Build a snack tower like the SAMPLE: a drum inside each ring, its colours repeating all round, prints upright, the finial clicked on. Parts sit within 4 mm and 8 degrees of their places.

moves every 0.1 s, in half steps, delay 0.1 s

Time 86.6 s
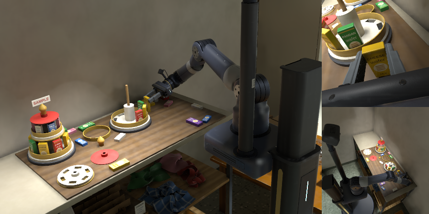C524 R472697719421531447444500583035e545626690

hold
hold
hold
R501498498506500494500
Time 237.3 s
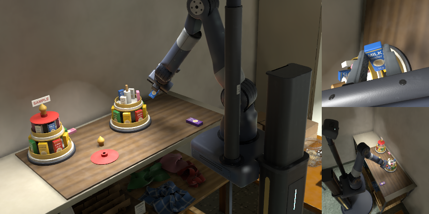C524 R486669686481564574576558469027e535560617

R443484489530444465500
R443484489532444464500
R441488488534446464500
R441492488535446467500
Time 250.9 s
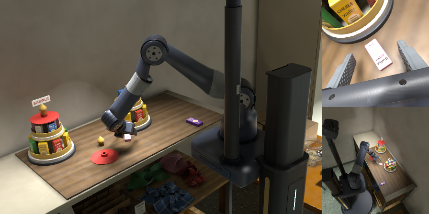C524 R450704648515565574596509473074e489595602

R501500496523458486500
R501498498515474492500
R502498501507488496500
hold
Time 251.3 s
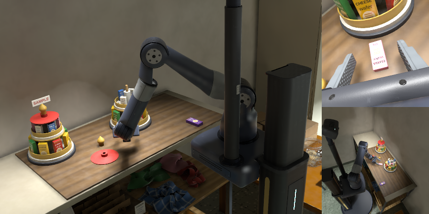C524 R450703647494550586600500507074e488596597

hold
hold
R502502501500500500468
R502504501
R502508501
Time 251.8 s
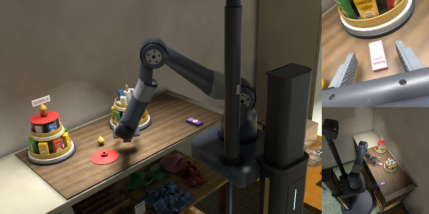C524 R450704648494550586600500507063e488596597

R502512501
R502518501
R502520499
R501518498
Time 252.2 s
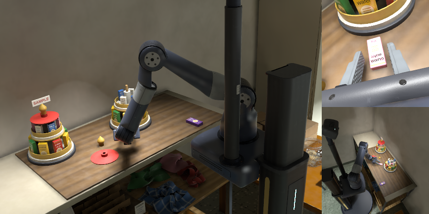C524 R450707648494550586600500507042e486599597

R502516501
R502508501
hold
hold
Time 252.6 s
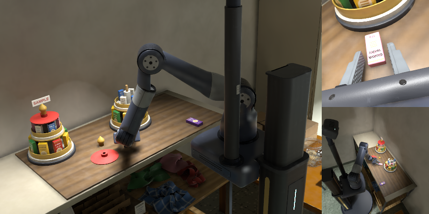C524 R450710647494550586600500507042e485601597

hold
R502498501500500500481
hold
hold
hold
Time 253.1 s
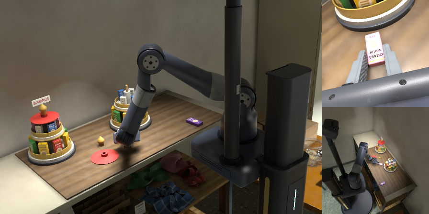C524 R450710647494550586600500507028e485601597

hold
R502500501500500500495
R502494501499502502500
R502482501
R497468503493510510500
R489456507485522521500
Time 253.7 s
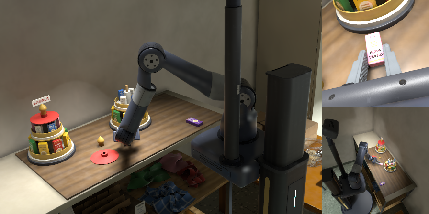C524 R450709648494550586600500507027e485600597

R479456513476534530500
R468464515471544541500
R463472518467552546500
R459478519466554548500
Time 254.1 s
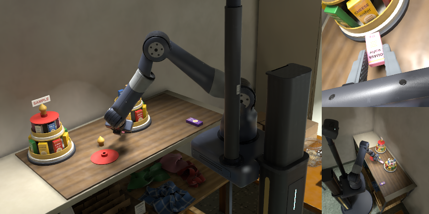C524 R444699650502566575593525475027e491592601

R458480521468552551500
R458484521470552549500
R458484521470552549500
R456486520470554549500
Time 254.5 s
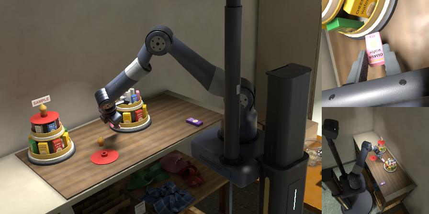C524 R435696655502583556560544433027e494588609

R458488521472554550500
R458492521472554550500
R458494521472554550500
R458496521473552548500
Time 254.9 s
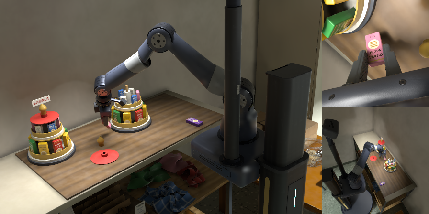C524 R425694660488591539510540409027e496588617

R458500521472554550500
R460506521472554550500
R466516517475548547500
R476526511480538538500
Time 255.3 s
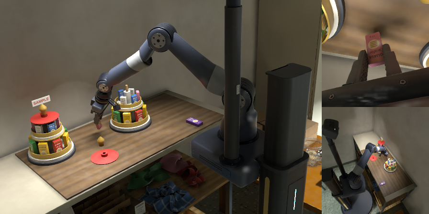C524 R415695664468590529460515410027e497589622

R488532507486524525500
R497530503495512511500
R502524501499504504500
R502510499
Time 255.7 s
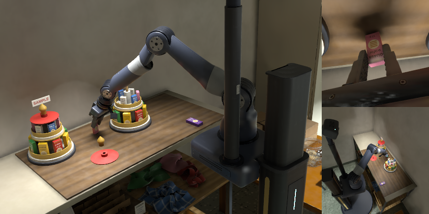C524 R412701666459587528445500417027e495593625

R502502499
hold
hold
R502500499500500500511
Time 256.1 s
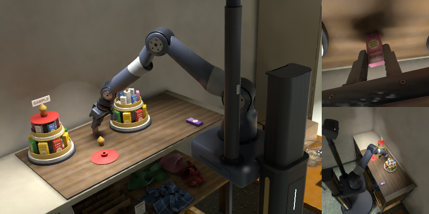C524 R412703666458587528445500417027e495594626

hold
hold
R502498501
R501496502494500492500
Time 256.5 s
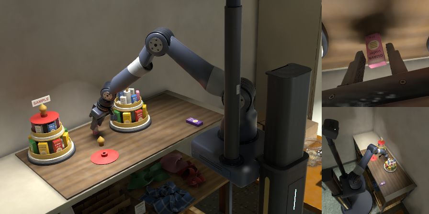C524 R412703665458587528445500417038e494594626

R501492502486500479500
R499490502480500469500
R498488501477500466500
R500490500481500473500
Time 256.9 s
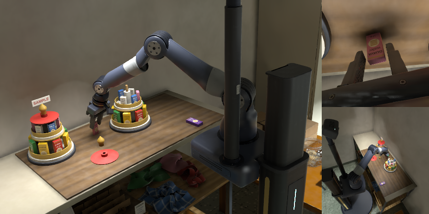C524 R412702666471594520445501417038e493598627

R502494501491500487500
hold
hold
R502498499
R502498499500500500485
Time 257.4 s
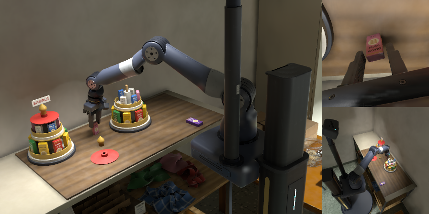C524 R411701666483598512444500417038e490604629

hold
hold
hold
hold
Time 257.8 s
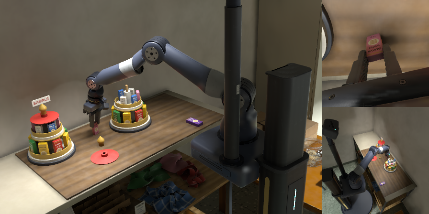C524 R411701666483598512444501417027e490604629

R502498501499500502495
R504492501
R504480499500498500500
R510458503500492500500
R519434512498482501500
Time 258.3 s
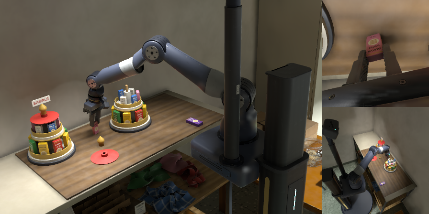C524 R412699666483598511445500417027e491602629

R537414524496472505500
R551408532496462505500
R559406539496456507500
R565410541496454507500
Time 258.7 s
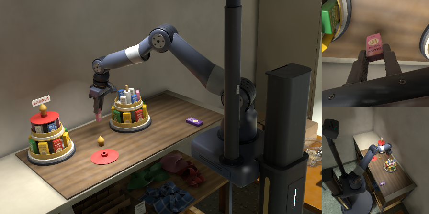C524 R418682671478597506463497407027e500591631

R568416544498456508500
R571426547499456510500
R566452543499460510500
R556484536501466509500
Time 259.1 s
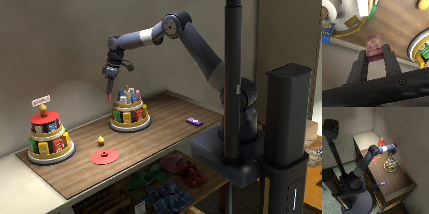C524 R433665681472596495496494400027e513580636

R537510524500474506500
R521520513501482504500
R509520505501492502500
hold
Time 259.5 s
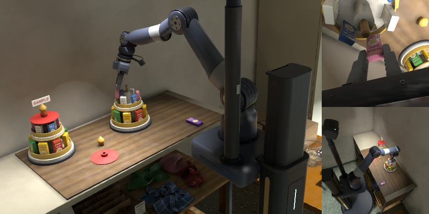C524 R441665687468594489517494402027e518579640

hold
hold
R502512499498498499500
R500524500498498501500
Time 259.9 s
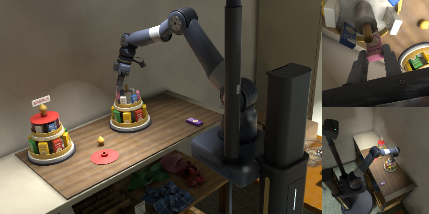C524 R441666687468594489518494402027e518579640

R498528499
R496520499
R499516498500500500500
R502512499
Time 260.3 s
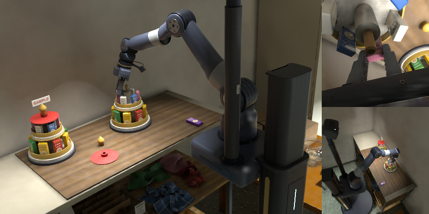C524 R440672687468594487519493402027e516581642

R506506502
R509504505
R507504504503500497500
R502504501505500491500
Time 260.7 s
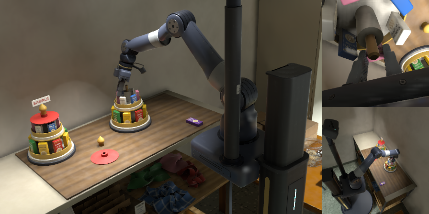C524 R441674687467594487519493402027e516582643

R497504495509500486500
R494504492511500485500
R496504493510500488500
R495502494507500492500
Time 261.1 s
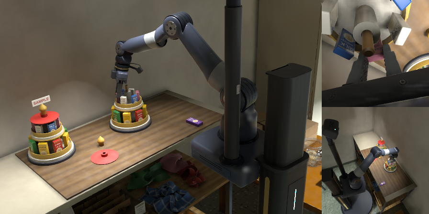C524 R440675687476597492519497402027e513583641

hold
hold
R502498499
hold
R502498499500500500517
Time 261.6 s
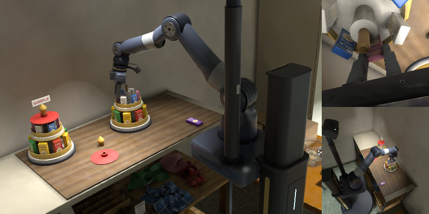C524 R439676686480598495519499402027e512584640

hold
hold
hold
hold
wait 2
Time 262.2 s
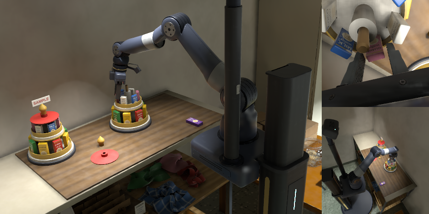C524 R439676686480598495519499402044e511584640

hold
R502496499
R502490499
R502482499
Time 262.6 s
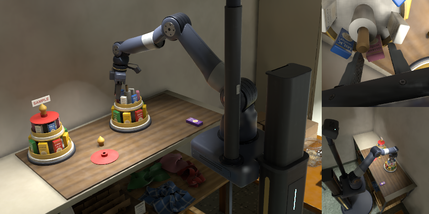C524 R439675686480598495519499402044e512584640

R501468496498502499500
R499456489498506499500
R493458469497516497500
R490468443496528493500
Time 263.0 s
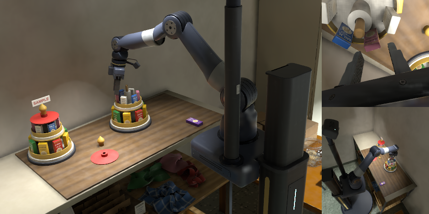C524 R438668684481598495515498401044e513582639

R487490419497538491500
R486510402495544490500
R490530396495546490500
R494544398495548490500
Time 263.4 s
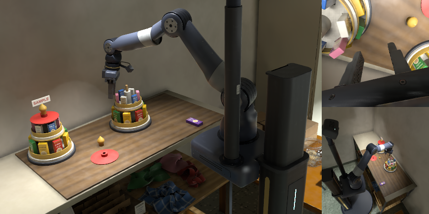C524 R435668666486599497485495401044e511578630

R494554398497550491500
R494558402497550491500
R495562406497548491500
R495568406499548491500
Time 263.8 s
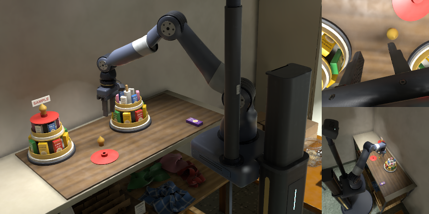C524 R433678647492600498454495411044e507578620

R494570410499548491500
R491570414500546494500
R488566415499538496500
R489558421499526496500
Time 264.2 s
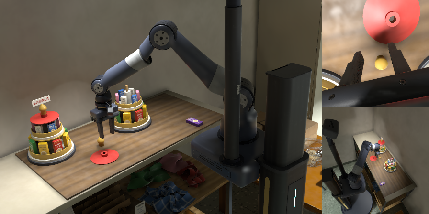C524 R431696624499600500423499436044e498584612

R490542438501514498500
R493522462
R497506482
hold
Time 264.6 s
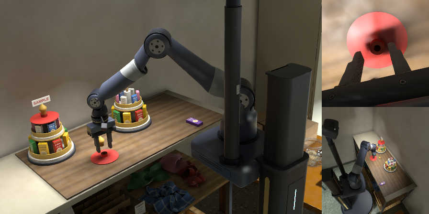C524 R428704613500600501417501444044e493590605

hold
hold
R501508502
R499518504
R499524504
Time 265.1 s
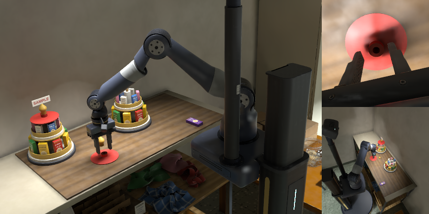C524 R428706613500600500417500443044e492590605

R499524502
R502522501
R502514501500502500500
R502506501
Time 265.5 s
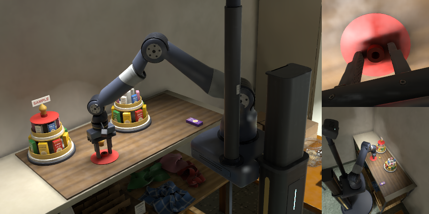C524 R427711613500600500417500444044e490594606

hold
hold
R502502501500500500479
hold
hold
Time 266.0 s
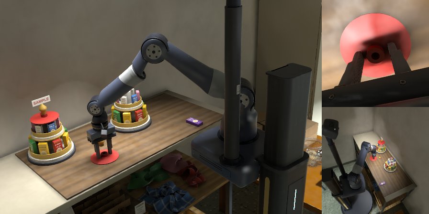C524 R427711613500600500417500444040e489595606

hold
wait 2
R502496499500500500495
R504486501
R505464510500496500500
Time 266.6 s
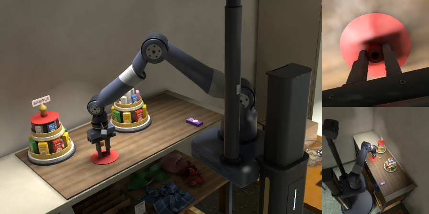C524 R427711613500600500417500444027e489594606

R504438526500494500500
R507420546500492500500
R509414566500488500500
R512416577500484500500
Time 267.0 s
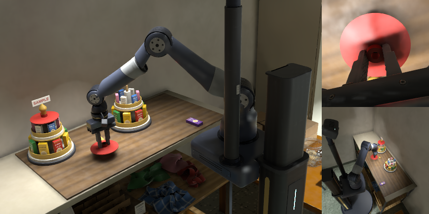C524 R428699619500600500419500441027e494588608

R513420581500484500500
R512422583500486500500
R511420587500486500500
R510424589500484500500
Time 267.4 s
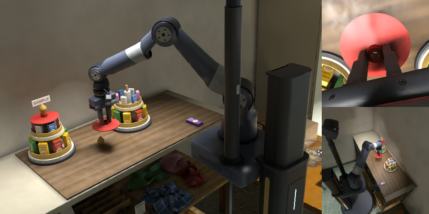C524 R430681636500600500427500432027e502581616

R512428590501484498500
R514428592502486499500
R514434592502486501500
R514444592500486500500
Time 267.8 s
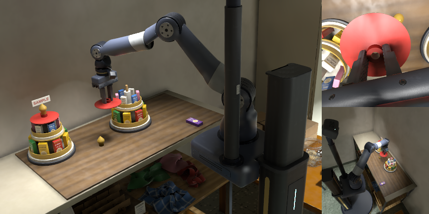C524 R432667654501600500434500425027e506580623

R512462585500488500500
R511480566500490500500
R508494542502494501500
R504502520502496501500
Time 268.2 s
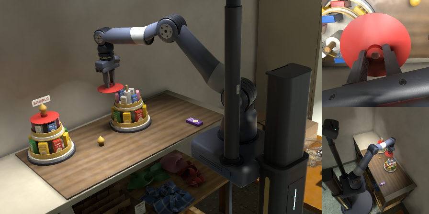C524 R434656675501600499443500418027e506584632

R503500505
hold
hold
hold
hold
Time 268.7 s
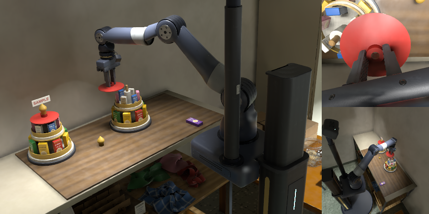C524 R435657677501600500444500417027e506585633

R513498506
R524500516
R542500527
R556500536
R559502539
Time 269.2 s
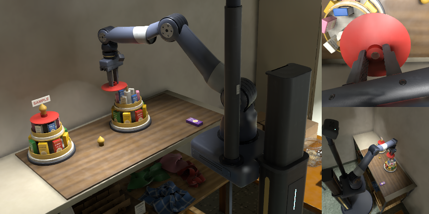C524 R439657681501600500444500417027e509583634

R556504536
R542506526
R525508514
R511512505
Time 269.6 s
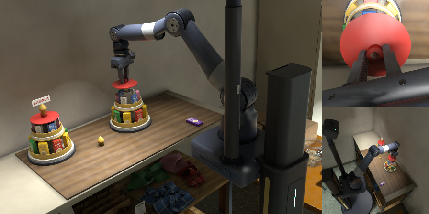C524 R450658688500600500444500417027e515579637

R506514502499500502500
R502510499
R502504499
hold
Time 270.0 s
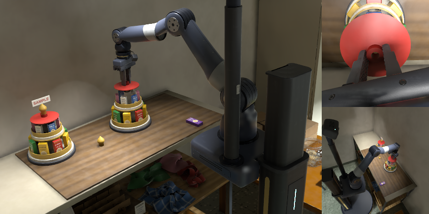C524 R451661689500600500444499417027e515579638

hold
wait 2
R502510499
R502520501
R502526501
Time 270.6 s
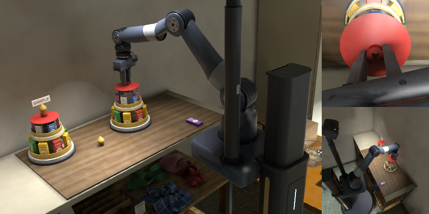C524 R451663689500600500444499417027e515580638

R504524499
R504518499
R502508501
R502504501
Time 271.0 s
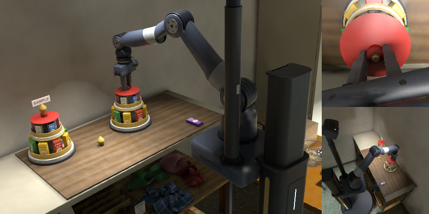C524 R451668689500600500444499417027e514581638

hold
hold
R502498501
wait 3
R502500501500500500521
hold
